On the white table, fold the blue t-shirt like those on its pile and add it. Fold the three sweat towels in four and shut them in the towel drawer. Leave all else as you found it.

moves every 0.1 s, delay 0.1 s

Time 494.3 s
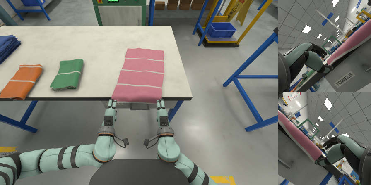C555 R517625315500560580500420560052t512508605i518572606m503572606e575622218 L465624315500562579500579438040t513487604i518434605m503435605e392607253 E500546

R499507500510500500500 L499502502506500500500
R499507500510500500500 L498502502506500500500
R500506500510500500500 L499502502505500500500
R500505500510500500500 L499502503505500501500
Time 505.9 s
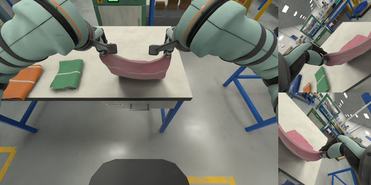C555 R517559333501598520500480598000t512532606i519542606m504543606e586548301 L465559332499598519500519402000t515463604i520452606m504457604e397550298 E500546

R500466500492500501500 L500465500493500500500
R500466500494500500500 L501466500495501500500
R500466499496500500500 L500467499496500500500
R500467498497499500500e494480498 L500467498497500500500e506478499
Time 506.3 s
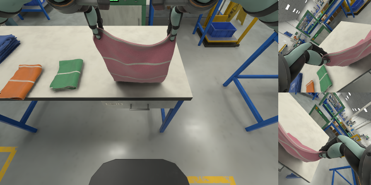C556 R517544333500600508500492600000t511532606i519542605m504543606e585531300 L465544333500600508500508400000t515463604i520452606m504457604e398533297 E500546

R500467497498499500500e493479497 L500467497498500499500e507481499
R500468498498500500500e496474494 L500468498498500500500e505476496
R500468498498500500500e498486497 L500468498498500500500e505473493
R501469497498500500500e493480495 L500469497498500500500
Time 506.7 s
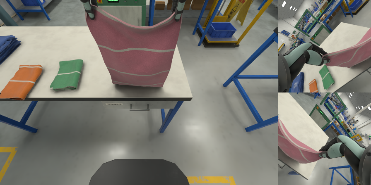C555 R517530332500600504500496600000t511532606i519542605m504543606e583520298 L465530332500600504500504400000t515463604i520452606m504457604e400522296 E500546

R500472497498500500500e496475491 L501472497498500500500
R500478498e497481492 L501478497e504483494
R500483498499500500500 L500483498499500500500e503486494
R500490498 L499490498e502494498
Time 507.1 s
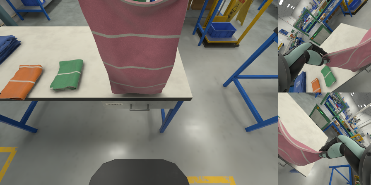C555 R517518332500600501500499600000t512532606i519542605m504543606e582510294 L465518332500600501500501400000t515463604i520452606m504457604e402511292 E500546

L500496499e501499500
hold
hold
L500498498
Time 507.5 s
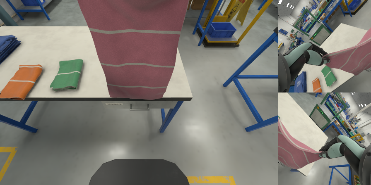C556 R517516332500600500500500600000t512532606i519542605m504543606e581509294 L465516332500600500500500400000t515463604i520452606m504457604e403509291 E500546

hold
hold
hold
hold
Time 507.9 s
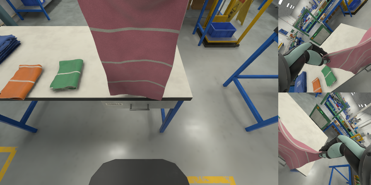C556 R517516332500600500500500600000t511532606i519542605m504543606e581509294 L465516331500600500501500400000t515463604i520452606m504457604e402509291 E500546

hold
hold
R500498498
hold
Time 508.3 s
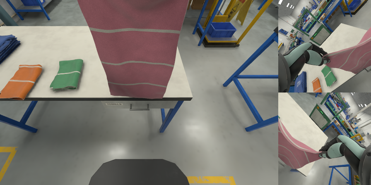C556 R517516332500600500500500600000t511532606i519542605m504543606e581509294 L465516331500600500501500400000t515463604i520452606m504457604e402509291 E500546

hold
hold
hold
hold
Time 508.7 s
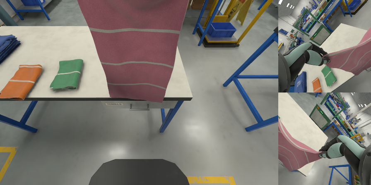C556 R517516332500600500500500600000t512532606i519542605m504543606e581508294 L465516331500600500501500400000t515463604i520452606m504457604e402509291 E500546

hold
hold
hold
hold
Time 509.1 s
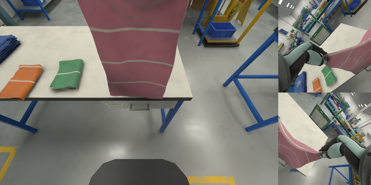C556 R517516332500600500500500600000t511532606i519542605m504543606e581508294 L465516331500600500501500400000t515463604i520452606m504457604e402509291 E500546

hold
hold
hold
hold
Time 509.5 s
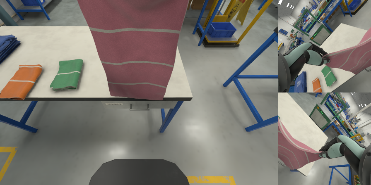C556 R517516332500600500500500600000t512532606i519542605m504543606e581508294 L465516331500600500501500400000t515463604i520452606m504457604e402509291 E500546

hold
hold
hold
hold
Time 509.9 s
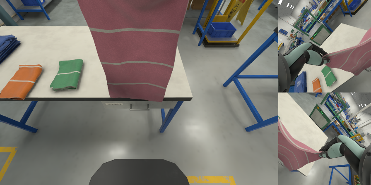C556 R517516332500600500500500600000t511532606i519542605m504543606e581508294 L465516331500600500501500400000t515463604i520452606m504457604e402509291 E500546

hold
hold
hold
hold
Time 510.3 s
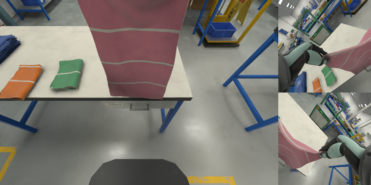C556 R517516332500600500500500600000t512532606i519542605m504543606e581508294 L465516331500600500501500400000t515463604i520452606m504457604e402509291 E500546

hold
hold
hold
hold
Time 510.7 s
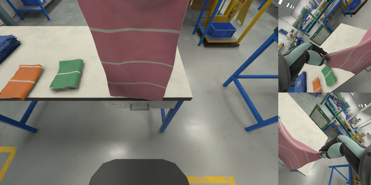C556 R517516332500600500500500600000t512532606i519542605m504543606e581508294 L465516331500600500501500400000t515463604i520452606m504457604e402509291 E500546

hold
hold
hold
hold
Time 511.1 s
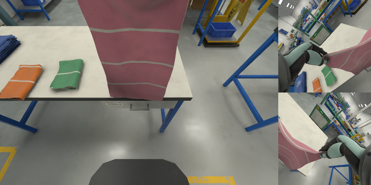C556 R517516332500600500500500600000t512532606i519542605m504543606e581508294 L465516331500600500501500400000t515463604i520452606m504457604e402509291 E500546

hold
hold
hold
hold
